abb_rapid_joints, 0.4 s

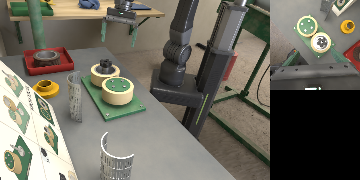R joints -50 6 90 11 69 135, 340 296 199, 3 31 -95, 100 3 4, 110. Torso joints 351. Camera 205 1061 494, 4 -83 -56, -99 -13 11
MoveAbsJ [-49.8,6.4,90.0,11.3,68.8,135.2], vmax, fine, tool0;
g_MoveTo 110.0;
Set_torso [350.7];

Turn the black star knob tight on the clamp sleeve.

MoveAbsJ [-46.4,-1.2,95.5,18.6,64.8,134.7], vmax, fine, tool0;
